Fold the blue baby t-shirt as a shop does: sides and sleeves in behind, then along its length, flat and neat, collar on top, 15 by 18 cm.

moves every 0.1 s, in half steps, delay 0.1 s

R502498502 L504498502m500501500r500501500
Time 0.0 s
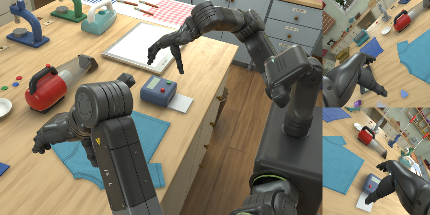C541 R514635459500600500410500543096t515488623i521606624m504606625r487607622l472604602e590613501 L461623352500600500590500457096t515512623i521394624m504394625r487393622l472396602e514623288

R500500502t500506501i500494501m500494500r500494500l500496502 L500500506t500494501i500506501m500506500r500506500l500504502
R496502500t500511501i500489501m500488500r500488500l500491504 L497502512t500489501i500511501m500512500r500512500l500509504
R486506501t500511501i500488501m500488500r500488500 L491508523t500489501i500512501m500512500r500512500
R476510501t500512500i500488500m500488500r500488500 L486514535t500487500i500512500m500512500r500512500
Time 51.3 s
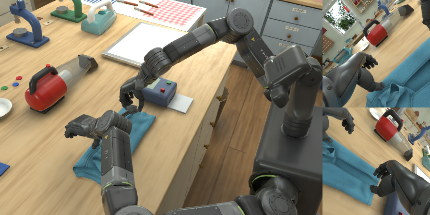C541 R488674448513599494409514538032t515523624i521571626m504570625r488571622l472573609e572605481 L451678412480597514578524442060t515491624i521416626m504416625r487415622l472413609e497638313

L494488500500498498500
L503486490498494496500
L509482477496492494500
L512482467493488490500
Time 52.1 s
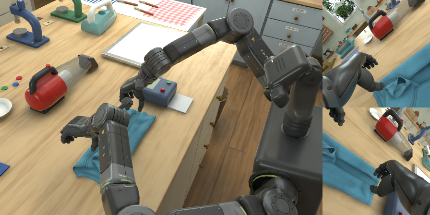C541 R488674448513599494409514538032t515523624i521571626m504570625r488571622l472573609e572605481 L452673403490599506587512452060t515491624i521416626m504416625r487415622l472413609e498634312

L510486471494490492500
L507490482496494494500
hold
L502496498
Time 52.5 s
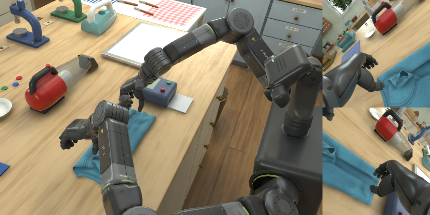C541 R488674448513599494409514538032t515523624i521571626m504570625r488571622l472573609e572605481 L454671398495600502590505457060t515491624i521416626m504416625r487415622l472413609e500631310

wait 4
L504496502
hold
hold
hold
L508498506500502502500
L517500509502504504500
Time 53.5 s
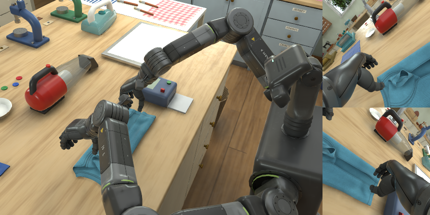C541 R488674448513599494409514538032t515523624i521571626m504570625r488571622l472573609e572605481 L454671398495600502590505457060t515491624i521416626m504416625r487415622l472413609e500631310

L527502516504508508500
L535504522507512510500
L544506527507514514500
L546506527507514514500
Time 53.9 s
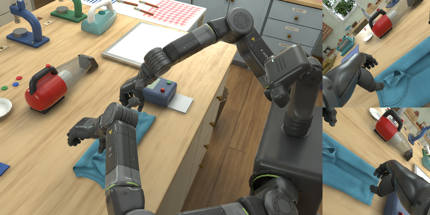C541 R488674448513599494409514538032t515523624i521571626m504570625r488571622l472573609e572605481 L459672402490599506586512451060t515491624i521416626m504416625r487415622l472413609e500632309

L544508527509514512500
L542510526509514510500
L533512522506510508500e498506500
L523514517504508506500
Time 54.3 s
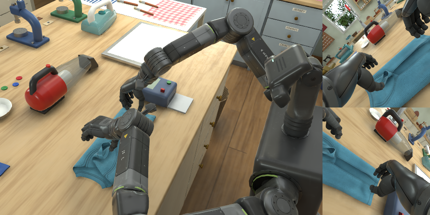C541 R488674448513599494409514538032t515523624i521571626m504570625r488571622l472573609e572605481 L467674407482598513580522444060t515491624i521416626m504416625r487415622l472413609e500635308

L513518511
L506526508
L504528504
L502524504
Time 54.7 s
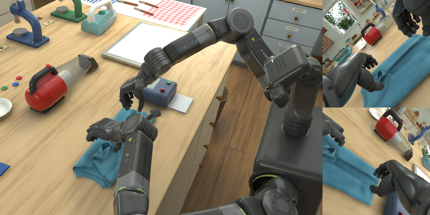C541 R488674448513599494409514538032t515523624i521571626m504570625r488571622l472573609e572605481 L469679409481597515578524442060t515491624i521416626m504416625r487415622l472413609e499636308

L498512502
L494502502
L492498502
L488498505
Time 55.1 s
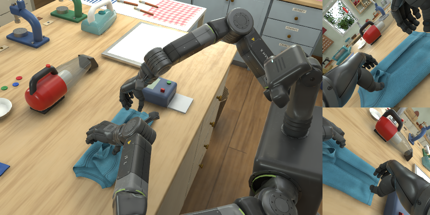C541 R488674448513599494409514538032t515523624i521571626m504570625r488571622l472573609e572605481 L468682410481597515578524442060t515491624i521416626m504416625r487415622l472413609e498638309

L486498503
L486498501
L486498499
L484496495
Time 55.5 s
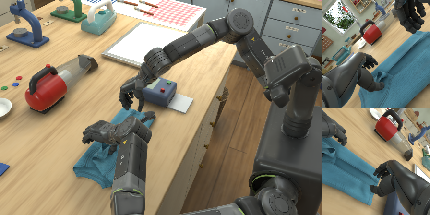C541 R488674449513599494409514538032t515523624i521571626m504570625r488571622l472573609e572605481 L465682410481597515578524442060t515491624i521416626m504416625r487415622l472413609e498639309

L481496491
L481496489
L481496487e504494494
L483494489
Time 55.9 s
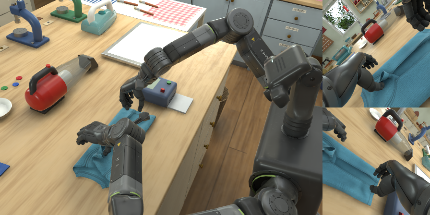C541 R488674448513599494409514538032t515523624i521571626m504570625r488571622l472573609e572605481 L461682408481597515578524443060t515491624i521416626m504416625r487415622l472413609e498639308

L483490491
L484492493
L484490497
L482488499
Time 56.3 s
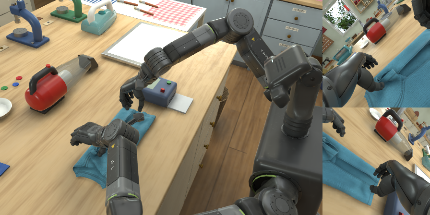C541 R488674448513599494409514538032t515523624i521571626m504570625r488571622l472573609e572605481 L457681406481597515578524442060t515491624i521416626m504416625r487415622l472413609e499638307

L482488503
L482490505
L482494507
L482498507
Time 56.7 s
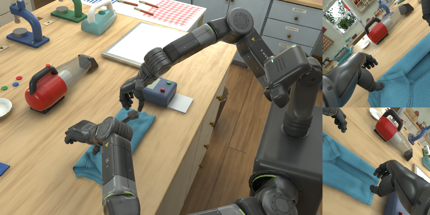C541 R488674448513599494409514538032t515523624i521571626m504570625r488571622l472573609e572605481 L453679407481597515578524442060t515491624i521416626m504416625r487415622l472413609e499638308

L484500509
L483500509
L483500511
L483498511
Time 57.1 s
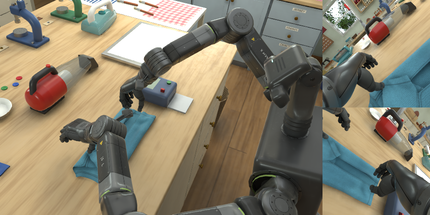C541 R488674448513599494409514538032t515523624i521571626m504570625r488571622l472573609e572605481 L448679408481597515578524443060t515491624i521416626m504416625r487415622l472413609e498638310

L484494509
L488492507
L494490498498498500500
L502488492496494498500
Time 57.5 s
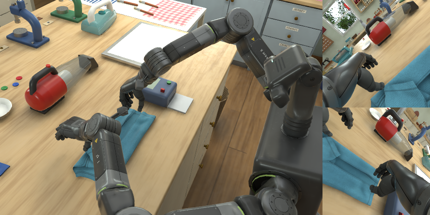C541 R488674448513599494409514538032t515523624i521571626m504570625r488571622l472573609e572605481 L445679410481597515578524442060t515491624i521416626m504416625r487415622l472413609e497638313

L505482482496490494500
L507478478493488490500
L506474470491486488500e504476502
L506474470491486486500e506474500
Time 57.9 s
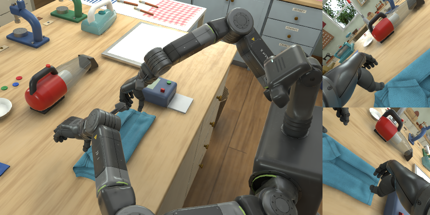C541 R488674448513599494409514538032t515523624i521571626m504570625r488571622l472573609e572605481 L446676406485598509583518447060t515491624i521416626m504416625r487415622l472413609e498636313

L506476470493486486500
L506478472493486488500
L505482478496490492500
L503486486496492494500
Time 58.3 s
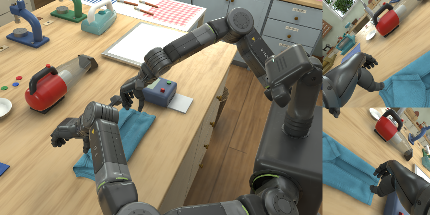C541 R488674448513599494409514538032t515523624i521571626m504570625r488571622l472573609e572604481 L447672399493600504589507455060t515491624i521416626m504416625r487415622l472413609e499632312

L504492494
hold
hold
R502498498500500502500t500497500i500502500m500503500r500502500l500502500 L508498498t500502500i500498500m500498500r500497500l500497500
R500498496t500493500i500507500m500507500r500507500l500507500 L516498495500500500500t500507500i500493500m500493500r500493500l500494499
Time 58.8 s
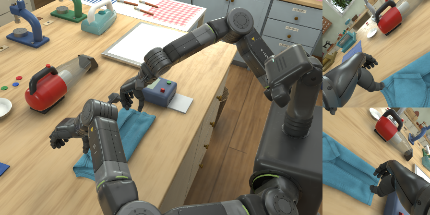C541 R488674448513599494409515538032t515523624i521571626m504570625r488571622l472573609e572604481 L447671398495600502590505457060t515491624i521416626m504416625r487415622l472413609e499631312

R500500492502500504500 L523500491t500506500
R497502488502500506500 L531502488500498498500l500497499
R497504486502500508500l500501500 L539504484
R497506484502500508500 L543506483498498498500
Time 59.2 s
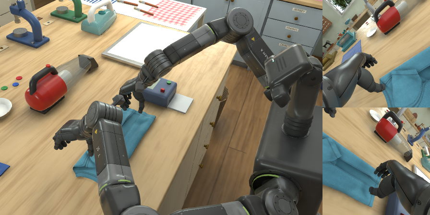C541 R487674447511599495408512538045t515517624i521577626m504577625r488578622l472580609e571604480 L451671396496600502591505458073t515497625i521409626m504409625r487409622l472407608e500631309

R497508484505500510500 L541512484498496498500
R497512486505500510500 L539516484498496496500e507500482
R499516488502500508500 L533522486e505502488
R499518490502500508500e490512501 L529524490498498498500e503506488
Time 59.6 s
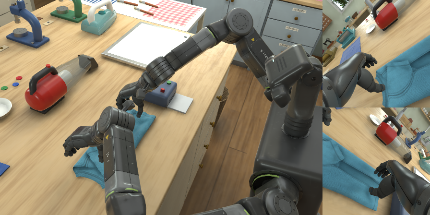C541 R486677444505600498408505538046t515517624i521578626m504577625r488578622l472580609e570603478 L459674392497600501592503460073t515497625i521409626m504409625r487409622l472407608e501632305

R500518492502500506500e488518505 L522526493500498498500e502510492
R500520496502500504500e488520507 L518526495500498498500
R500520498 L512526495
R502514498500500502500 L508522498
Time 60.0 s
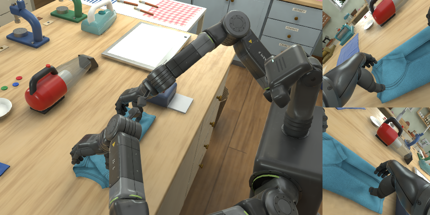C541 R485681442501600500408501539046t515517624i521578626m504577625r488578622l472580609e568606478 L463680390499600501592501461073t515497625i521409626m504409625r487409622l472407608e502633302

R502510498 L506518500
R502508500 L504510502
L502504502
hold
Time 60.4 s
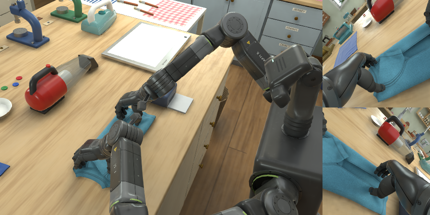C541 R485684442500600500408500538046t515517624i521578626m504577625r488578622l472580609e567607478 L464684390499600501592501461073t515497625i521409626m504409625r487409622l472407608e502635302

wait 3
R504498502
L502498502
R502500502 L502500502
hold
R502500500 L504500500
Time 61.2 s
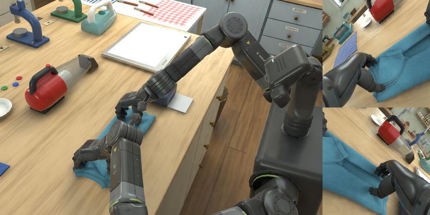C541 R485684442500600500408500539046t515517624i521578626m504577625r488578622l472580609e567608478 L464684390499600501592501461073t515497625i521409626m504409625r487409622l472407608e502635302

R504500500
L502500500
hold
R502498502
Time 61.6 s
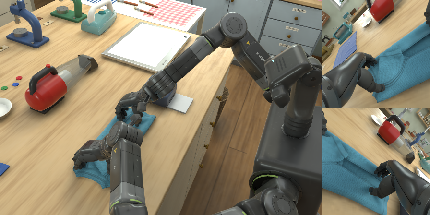C541 R485685442500600500408500539046t515517624i521578626m504577625r488578622l472580609e567608478 L464685390499600501592501461073t515497625i521409626m504409625r487409622l472407608e502635302

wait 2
R502500500 L504500502
R502502500
R502504502 L502502500
R502504502 L502502500
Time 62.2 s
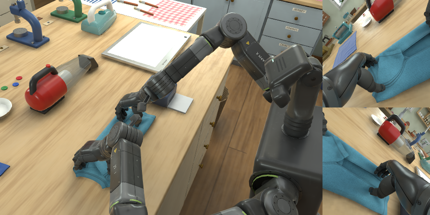C541 R485685442500600500408500539046t515517624i521578626m504577625r488578622l472580609e567608478 L464685390499600501592501461073t515497625i521409626m504409625r487409622l472407608e502636302

hold
hold
hold
Rt500494500i500505500m500505500r500505500l500505500 Lt500506500i500494500m500494500r500494500l500495498
Rt500490500i500510500m500510500r500510500l500509500 Lt500509500i500491500m500491500r500491500l500493497
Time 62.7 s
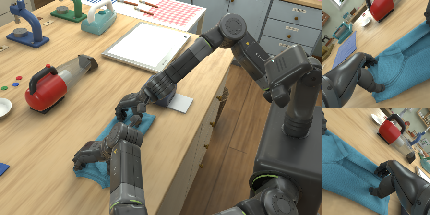C541 R485686442500600500408500539046t515516624i521578626m504577625r488578622l472580609e567608478 L464686390499600501592501461073t515497625i521409626m504409625r487409622l472407608e502636302

Lt500509500
Lt500507500
Rl500501500
Rl500501500 Lr500499500
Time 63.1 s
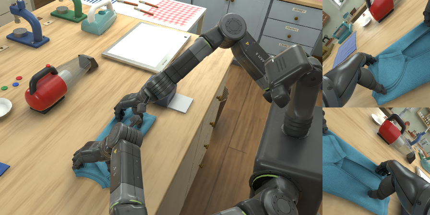C541 R485686442500600500408500539064t515507624i521587626m504586625r488588622l472589609e567608478 L464686390499600501592501461093t515508624i521400626m504400625r487400622l472400605e502636302

Lr500501500l500501500
Lt500494502i500502501m500502500r500505500l500504502
Lt500492502i500504501
hold
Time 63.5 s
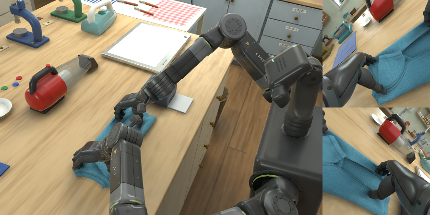C541 R485686442500600500408500539065t515507624i521587626m504587625r488588622l472590609e567608478 L464686390499600501592501461090t515506625i521400626m504401625r487403622l472402606e502636302

hold
Lm500501500r500502500l500501500
Lt501500500
Lt500502500i500499499l500501500
Lt500503499
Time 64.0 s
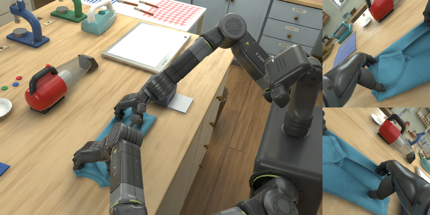C541 R485686442500600500408500539065t515507624i521587626m504587625r488588622l472590609e567608478 L464686390499600501592501461083t515501626i521404627m504402625r487406622l472405607e502636302

Li500498499
Lt500502499
Lr500501500l500501501
hold
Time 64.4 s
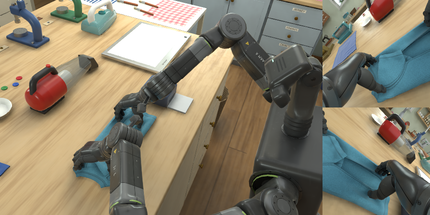C541 R485686442500600500408500539065t515507624i521587626m504587625r488588622l472590609e567608478 L464686390499600501592501461086t515504625i521402626m504402625r487406622l472405607e502636302

hold
R502492502 L502492502r500501500
R504486500 L502486502
R504476500 L502476502
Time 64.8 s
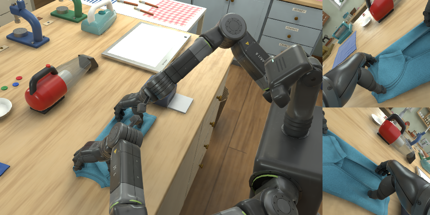C541 R485686442500600500408500539065t515507624i521587626m504587625r488588622l472590609e567608478 L464686390499600501592501461087t515505625i521402626m504402625r488407622l472406608e502636302

R504472500 L504472500
R502474502 L504474500
R502482502 L502480500t500502500i500498500m500497500r500492500l500493497
R502490500 L502488502
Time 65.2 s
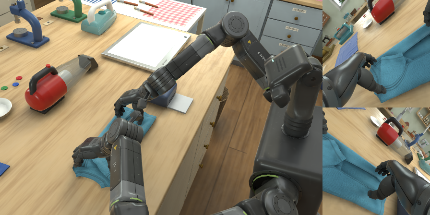C541 R485681442500600500408500539065t515507624i521587626m504587625r488588622l472590609e568606478 L464681390499600501592501461088t515505625i521402626m504403625r488408622l472406608e502634302

L502494502r500493500
hold
hold
R502492502 L502494500500504500500t500495500i500505500m500506500r500506500l500505502
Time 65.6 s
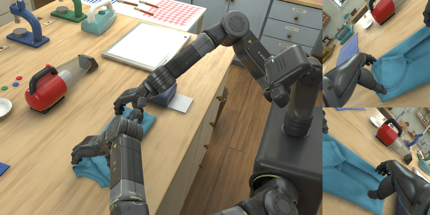C541 R485680442500600500408500539065t515507624i521587626m504587625r488588622l472590609e568606478 L464680390499600501592501461092t515507625i521400625m504400625r487399622l472400605e502634302

R502488502 L502490500500510500500t500490500i500511500m500511500r500512500l500510504
R504480502500498500500 L502486500500518500500t500490500i500511500m500512500r500512500l500511504
R504472504500496500500 L502486500500522500500t500491500i500511500m500512500r500512500l500511502
R506464506500496502500 L502486500500526500500t500490500i500511500m500512500r500512500l500509500
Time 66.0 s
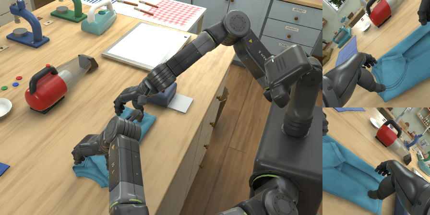C541 R485678442500600500408500538065t515507624i521587626m504587625r488588622l472590609e569606478 L464679390499600501589501455074t515498625i521409626m504409625r488410622l473412609e503634301

R508458506500496500500 L502486498500530502500t500490500i500511500m500512500r500512500
R511454509500494500500 L502490498500530502500t500491500i500511500m500512500r500512500
R513450513500494500500 L502494498502530502500t500491500i500511500m500507500r500505500l499505499
R519448519500494500500 L504494500502532500500t500490500i500506500m500505500r500505500l500502499
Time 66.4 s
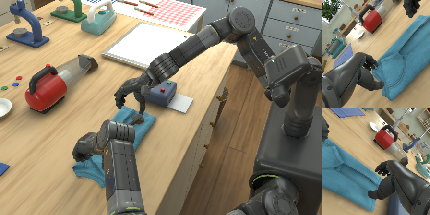C541 R486670443500600500406500535065t515507624i521587626m504587625r488588622l472590609e572603480 L464676390498600501579502438049t515487625i521422626m504424625r488424622l473421610e504635298

R525448525500494500500e535484518 L504494498502536502500t500500499i500502500m500501500r500503500l500504500e507504488
R530448532500494500500 L502496498502538502500t501492498i500506499m500505499l500503500
R536450538500492500500 L502496498502538502500t500498500i500502500m500502500l500502500
R543452544500492500500 L502496498502540500500t500495500i500503500l500502500
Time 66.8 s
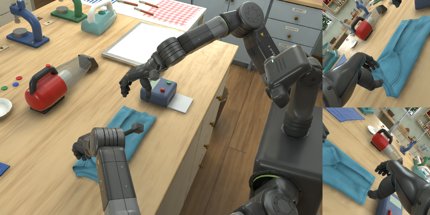C541 R491659448500600500405500530065t515507624i521587626m504587625r488588622l472590609e580600484 L464676389498600503558504419034t515479624i521431625m504430625r488429622l473426609e505637295

R547456551500492500500 L502496498502540502500t501488498i500505499m500503499
R553460557500492500500 L502496498502538502500t500499500i500499500m501500500
R560462565500492500500e571508546 L502496498502538502500
R566466570500492500500e577514546 L502498498504540500500m500498501
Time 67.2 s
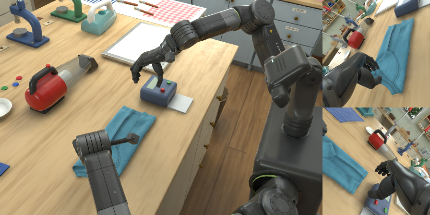C541 R501650459499600501403499524065t515507624i521587626m504587625r488588622l472590609e592601493 L464676389498600505533505406025t516472623i521433625m504432625r488429622l473428609e505640294

R568472574500492500500e579522545 L502500498504540500500
R571478576500494498500e577532544 L502502498502538500500
R571480578500494498500 L502502498502540500500
R571484576500494498500e569554544 L502504498502540500500
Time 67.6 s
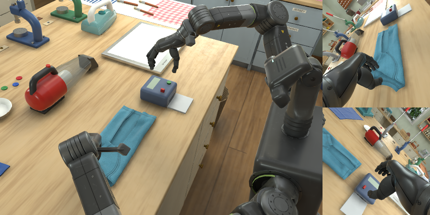C541 R515645475499600500402499520065t515507624i521587626m504587625r488588622l472590609e608605503 L464676388500600507506507400031t515476624i521431625m504430625r488429622l473428609e504642296

R570488574500494500500 L502504498502538500500
R566492570500494500500 L502504498502534500500
R560494563500494500500 L502504498502530500500
R551496553 L500504496502526500500
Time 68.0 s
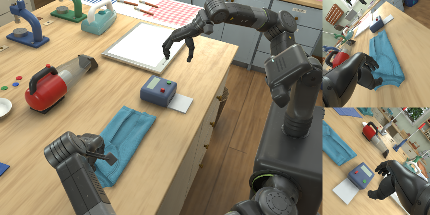C541 R529643490499600500401499515065t515507624i521587626m504587625r488588622l472590609e623616511 L464677388502600509480509403031t515477624i521431625m504430625r488429622l473428609e501645300

R543496546500498498500e531538514 L500504496502526500500e489500523
R530496532500498498500 L500504498500522500500
R519498519 L500504500500516500500
R510498507
